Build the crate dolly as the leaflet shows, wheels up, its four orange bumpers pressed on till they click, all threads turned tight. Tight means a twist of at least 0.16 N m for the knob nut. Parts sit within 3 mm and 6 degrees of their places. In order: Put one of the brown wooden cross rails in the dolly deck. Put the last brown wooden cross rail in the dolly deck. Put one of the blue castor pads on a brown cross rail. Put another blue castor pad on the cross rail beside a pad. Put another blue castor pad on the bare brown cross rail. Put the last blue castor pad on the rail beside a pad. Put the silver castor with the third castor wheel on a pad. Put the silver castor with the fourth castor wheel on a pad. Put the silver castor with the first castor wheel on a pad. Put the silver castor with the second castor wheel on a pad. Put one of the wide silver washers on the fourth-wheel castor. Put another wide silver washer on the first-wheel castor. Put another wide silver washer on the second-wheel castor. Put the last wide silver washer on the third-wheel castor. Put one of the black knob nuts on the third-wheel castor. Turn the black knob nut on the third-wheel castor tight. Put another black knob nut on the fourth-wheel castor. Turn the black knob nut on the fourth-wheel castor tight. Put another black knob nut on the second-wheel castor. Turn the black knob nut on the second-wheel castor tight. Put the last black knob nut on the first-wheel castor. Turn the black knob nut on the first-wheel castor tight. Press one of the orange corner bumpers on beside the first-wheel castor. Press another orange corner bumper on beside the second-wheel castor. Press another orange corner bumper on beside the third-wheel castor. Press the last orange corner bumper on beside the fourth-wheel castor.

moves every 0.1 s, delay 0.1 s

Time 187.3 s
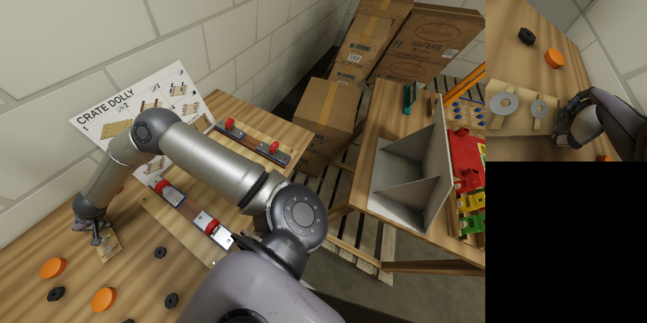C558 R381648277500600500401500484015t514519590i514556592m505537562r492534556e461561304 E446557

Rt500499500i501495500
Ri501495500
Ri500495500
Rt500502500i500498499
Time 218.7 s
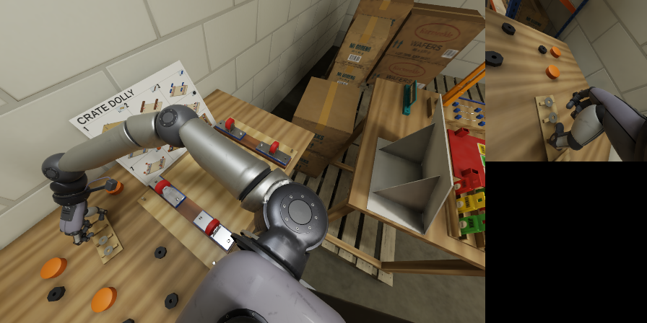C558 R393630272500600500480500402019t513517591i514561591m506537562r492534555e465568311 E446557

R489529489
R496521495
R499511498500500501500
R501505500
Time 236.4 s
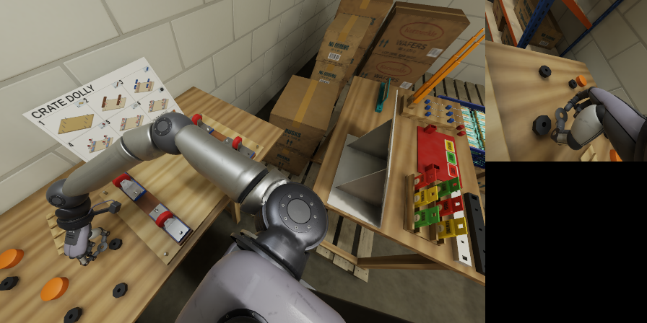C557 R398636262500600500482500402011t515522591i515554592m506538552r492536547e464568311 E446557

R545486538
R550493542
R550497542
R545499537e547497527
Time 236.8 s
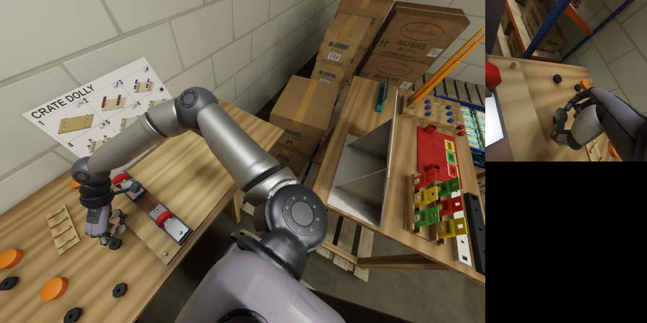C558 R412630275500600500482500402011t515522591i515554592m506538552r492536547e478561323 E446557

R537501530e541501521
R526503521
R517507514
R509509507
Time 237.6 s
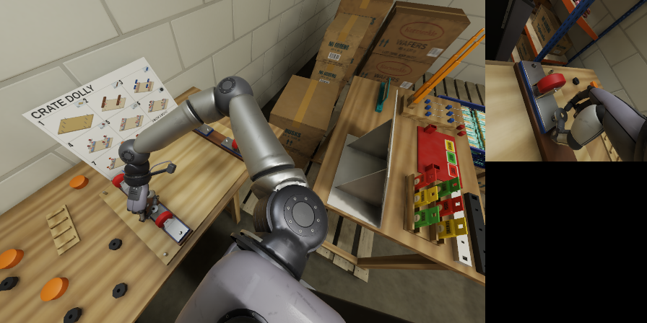C558 R428634288500600500482500402011t515522591i515554592m506538552r492536547e494562332 E446557

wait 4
R500500498
R499500498
hold
hold
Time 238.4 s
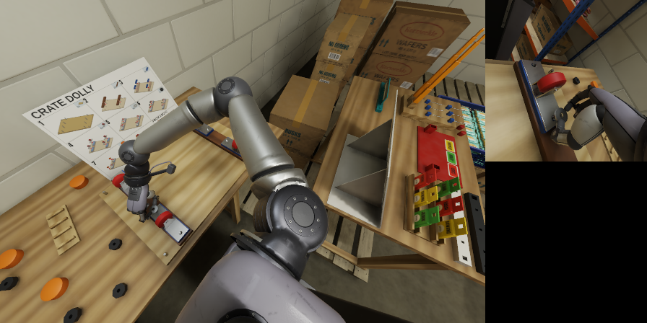C558 R428634288500600500482500402011t515522591i515554592m506538552r492536547e494563332 E446557

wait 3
R500500498
R500502498
R500504499
R500505499
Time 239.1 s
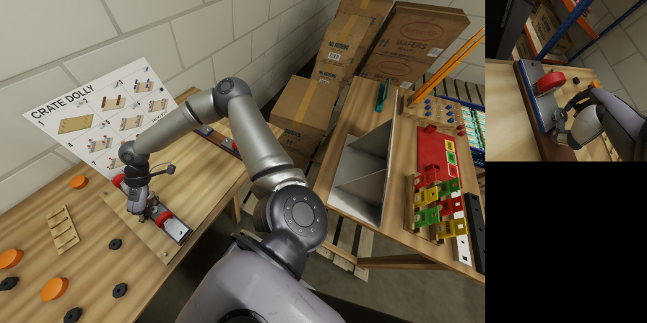C558 R427634288500600500482500402011t515522591i515554592m506538552r492536547e494563332 E446557

R500505499
R500505499
R500505499
R500506499
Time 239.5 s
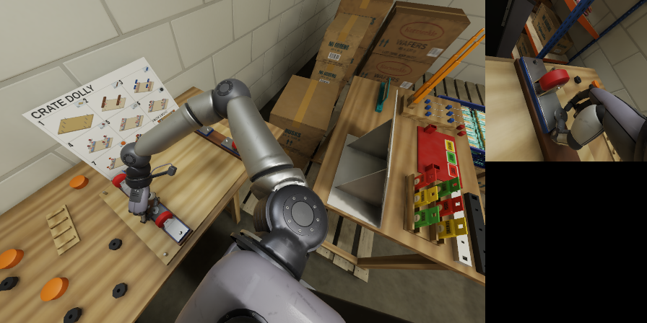C558 R427636288500600500482500402011t515522591i515554592m506538552r492536547e493564332 E446557

R500506499
R500506499
R500505499
hold
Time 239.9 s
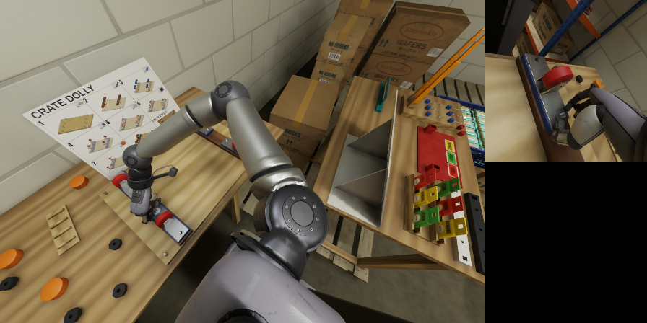C558 R427639288500600500482500402011t515522591i515554592m506538552r492536547e493565332 E446557

hold
hold
E508500
E532500
E564500
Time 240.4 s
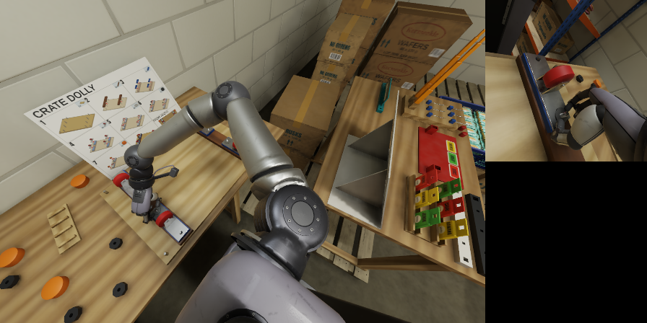C558 R428639289500600500480500402011t515522591i515554592m506538552r492536547e494565332 E447557

E592500
E603500
E594500
E565500
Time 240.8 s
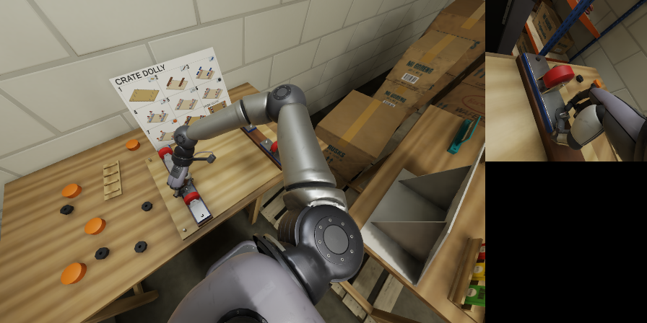C558 R453639311500600500447500415011t515522591i515554592m506538552r492536547e530565328 E467557

hold
hold
hold
hold
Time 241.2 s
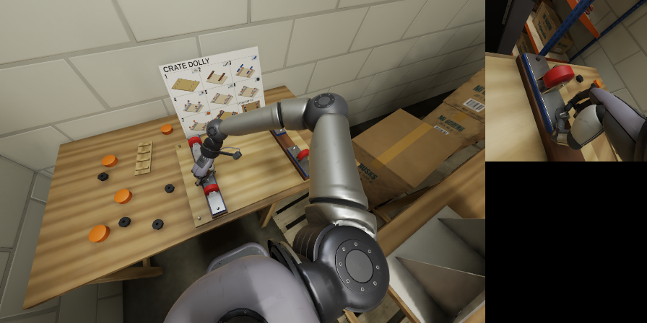C558 R467639318500600500433500426011t515522591i515554592m506538552r492536547e545565321 E477557

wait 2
Rt500504499i501495498
Rt500501499i500498499
Rt500499500i500501500
Rt500498500i500502500
Rt500496500i500504500
Rt499495500i499505500
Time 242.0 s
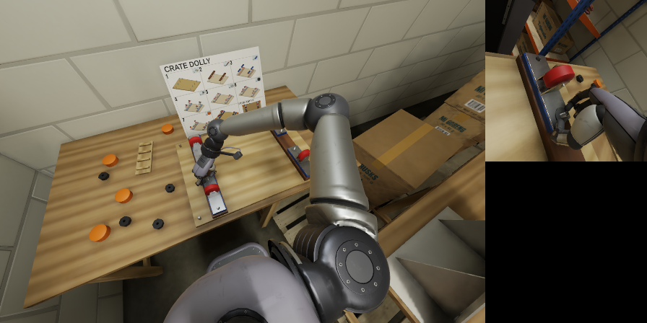C558 R467639318500600500433500426012t515522591i515555592m506538552r492536547e546565321 E477557

Rt499494500i499507500m500499504r500499503
Rt499497500i498506500m500498506r500499504
Ri499505500m500499507r500499504
R499496499t500501500m500500505r500499505
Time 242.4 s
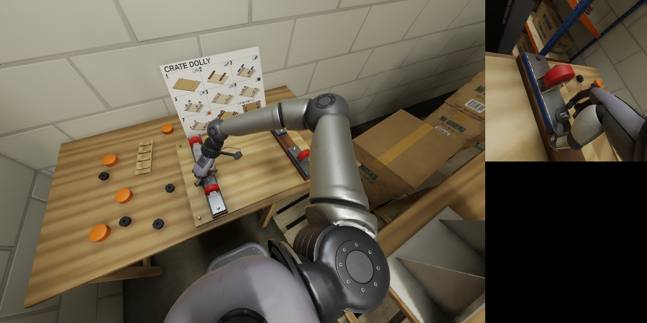C558 R467639318500600500433500426021t514516591i514561591m506537555r492535549e546565321 E477557

R499490499m500500504r500499504
R499481499i500499500r500499504
R499474499i500498500
R500475499m500500501
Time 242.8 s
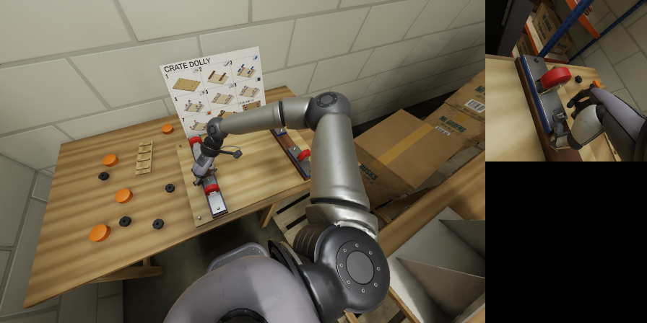C558 R467637318500600500433500426021t514516591i513564591m506536561r492534554e546564321 E477557

R500481499
hold
R499495499
hold
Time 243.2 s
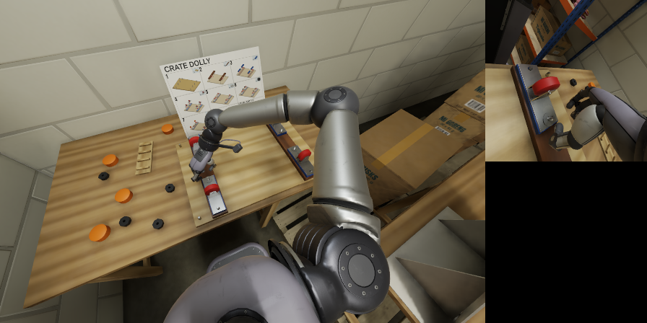C558 R467630318500600500433500426020t514517591i514562591m506536562r492533556e547560320 E477557

R499499499
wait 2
Rt500499502i499502504
Rt500494508i498509510
Rt502483513i499519513
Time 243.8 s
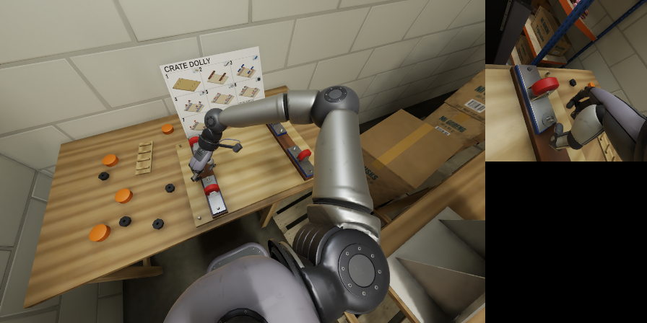C558 R467629318500600500433500426021t514516592i513563594m506536562r492533556e547560320 E477557

Rt500476511i500520509
Rt499479505i501516503
Ri501509499
hold
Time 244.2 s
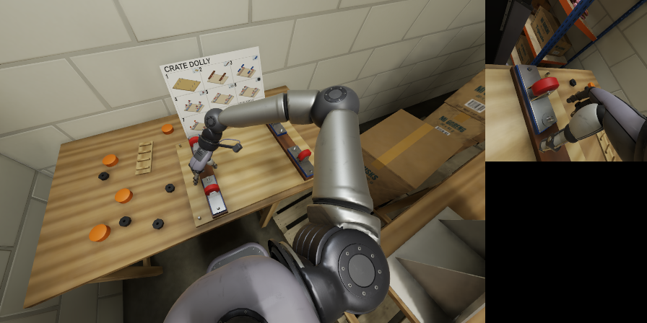C558 R467629318500600500433500426057t514492604i512587604m506536562r492533556e547560320 E477557

hold
R495495497t499505501i500497501
R490490494501501501500t499511501i500489501
R480488489t500514501i500488501
R470490483501501500500t500512500i500488500
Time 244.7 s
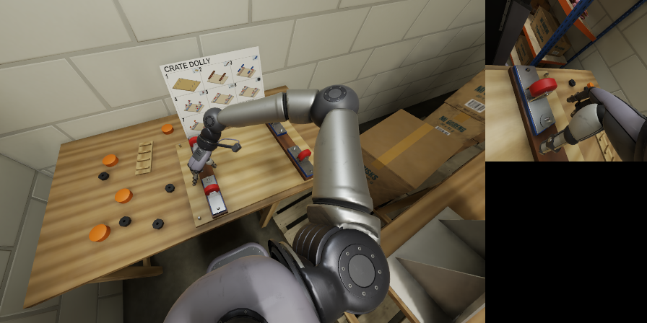C558 R466628317500600500433500426053t513495604i513585605m506536562r492533556e547559320 E477557

R458494477500502500500t500511500i500490500e466497503
R449497473t500502500i500497500
R444499470500503500500t500507500i500492500m500500498r500501498
R441499468500503500500t500499500i500500499m500501500r500501500
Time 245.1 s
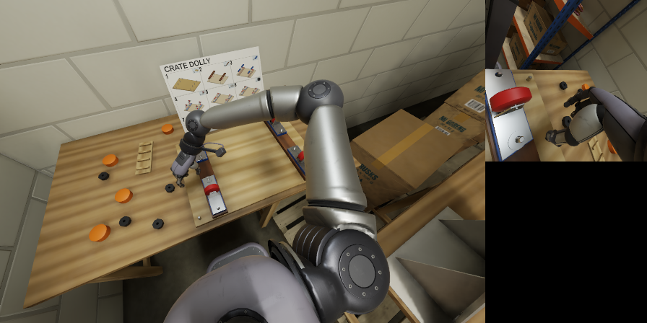C558 R453625311500600501431500427033t513508605i513571606m506536562r492533556e536557321 E477557

R440499467500503500500t500505500i500496500r500500499
R440499467500503501500t500501500i500499500r500500501
R440500467500503501500t500502500i500496500
R440500468500503501500t500506499i500492499m500500498r500500499
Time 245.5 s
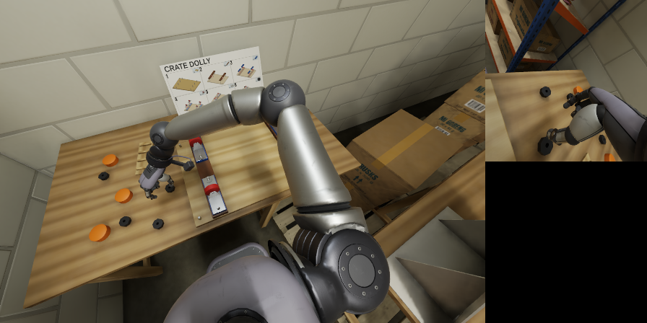C558 R433625300500600500429500430029t513511605i513568605m506537562r492534555e517556318 E477557

R441503468500503500500t500500499i500501500m500499500r500500501
R443507469t500499500
R450515472500502501500r500500501
R459522477501502501500
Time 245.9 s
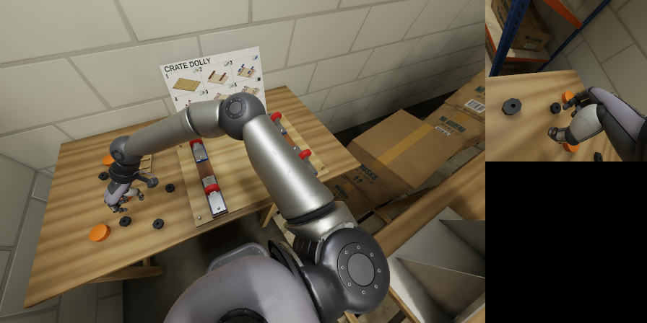C558 R412627289501600500427500432026t513512604i513566605m506536562r492534556e497559310 E477557

R471528484
R481530490
R490525495
R496517498
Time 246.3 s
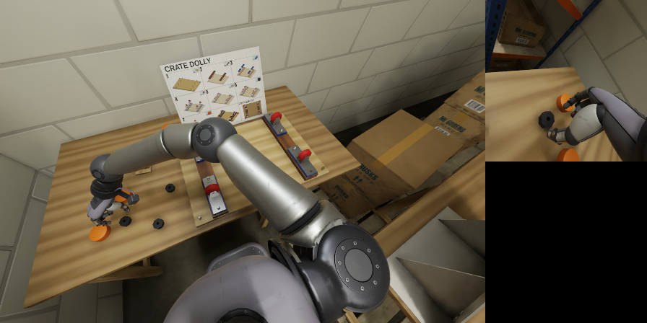C557 R401635283500600501426501433029t513511605i513568605m506536562r492534556e486567302 E477557

R499509499
hold
hold
hold
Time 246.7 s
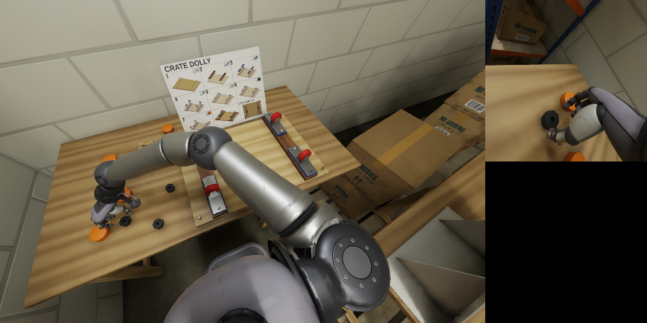C557 R399640282500600501425500433029t513511605i513568605m506536562r492534556e484570301 E477557

hold
R501499500
R501500500499500500500
R501501500
R502506499e503509503
R502513499e501513502
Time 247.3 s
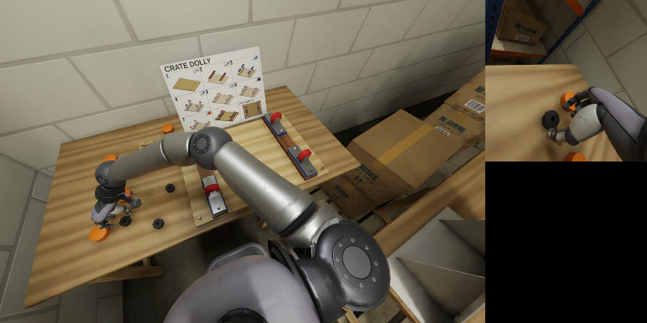C557 R399640282500600500426500433029t513511605i513568605m506536562r492534556e484570301 E477557

R502517499t500506500i500495500e499512500
R501515500e497509498
R500511499t500506500i500495500e499506498
Rt500505500i500495500e501506500
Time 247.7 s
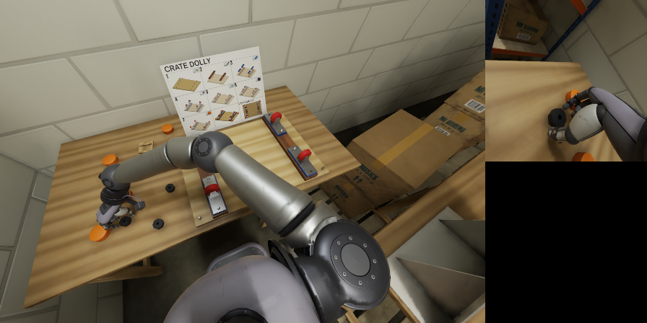C558 R400645282500600500426500433023t513514605i513564605m506536562r492534556e484574301 E477557

Rt500504500i500495500
Rt500504500i500495500
R501499500t500500499i500499500
Rt500506499i500495499r500500499
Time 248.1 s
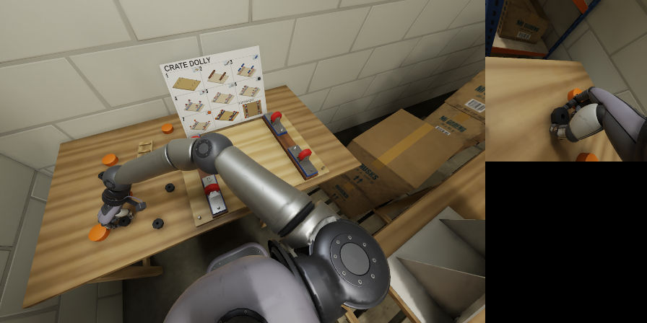C558 R400646282500600500425500433017t513518605i513560606m506536562r492534556e484575301 E477557

Rt500511497i501490497m500500498r500500497
Rt501515496i502486496m500500497
Rt501514497
Ri502486497m500500497r500500498
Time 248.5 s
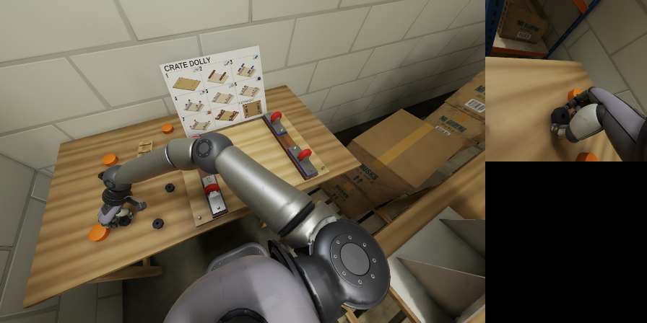C557 R400646282500600500426500433015t513520604i513559605m506536560r492534553e484575302 E477557

Rm500500497r500500498
Rr500500498
Rm500500497r500500498
R501500500
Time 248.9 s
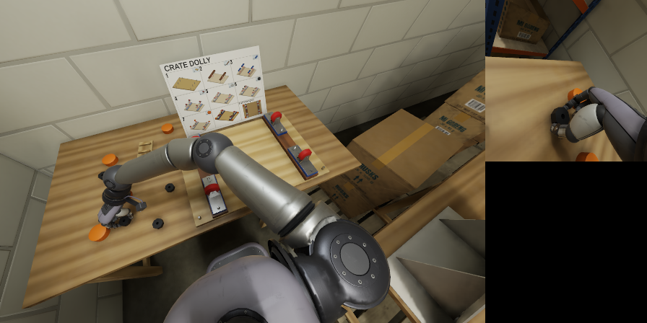C557 R400646282500600500426500433015t513520604i513558605m506536557r492534551e485575302 E477557

Rm500500497r500500498
hold
hold
R504494501m500501499r500501498
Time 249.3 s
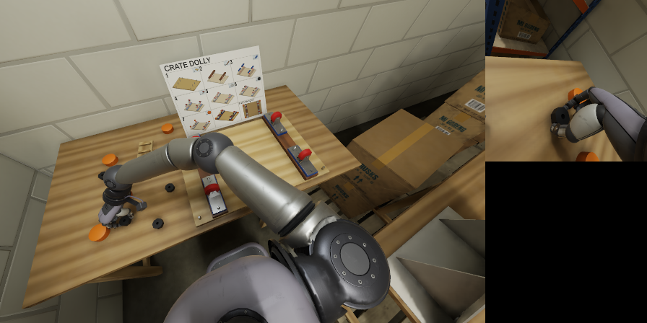C557 R400646282500600500426500433015t513520604i513558605m506536554r492534549e485575302 E477557

R510488504
R520475510500499500500
R530465515499498499500
R541458521499496499500m500501500r500501499
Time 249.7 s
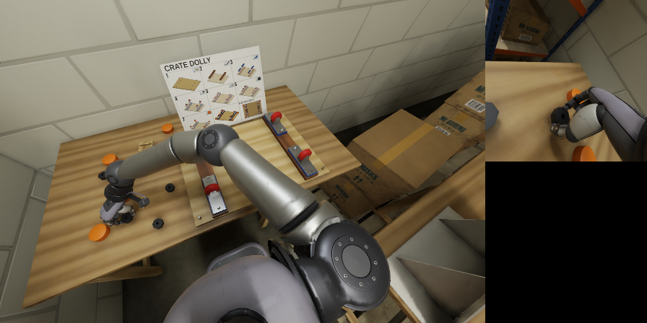C557 R404641284500600500426500433016t513520604i513558605m506537553r492535547e488572305 E477557

R550457525500496500500
R556464528500495500500
R560473529500495500500
R561484530500495499500
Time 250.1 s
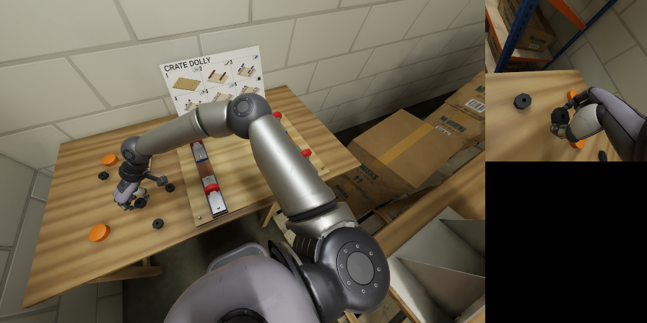C557 R421628293500600500429500429016t513520604i513558605m506538553r492536546e503560314 E477557

R561493530500495499500
R561498530500495499500t502514497
R560500530500495500500
R560500530500495500500
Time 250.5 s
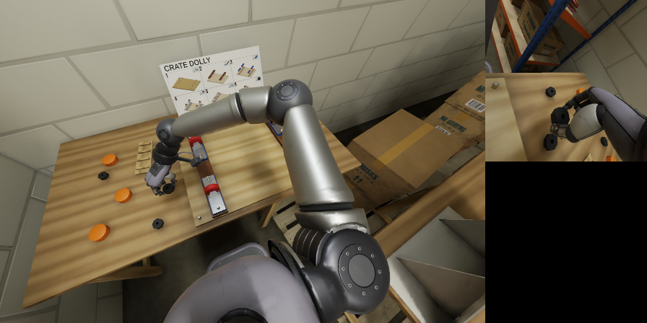C558 R442625304500600500433500425016t513520604i513558605m506538553r492536546e523556319 E477557

R557500528500495499500
R550500525500495499500e543507500
R541500520
R529503514500498499500
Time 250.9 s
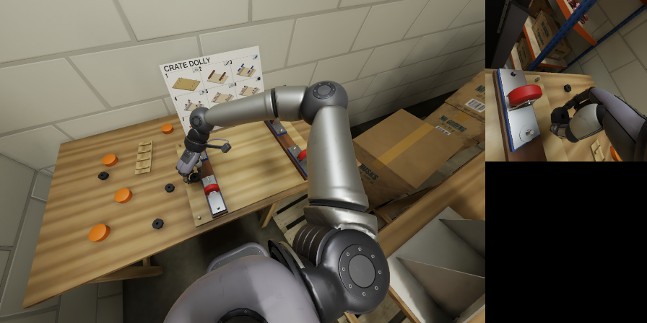C558 R461625314500600500438500422016t513520604i513558605m506538553r492536546e541558320 E477557

R519507509500498499500
R510510504
R504510501
R500507500
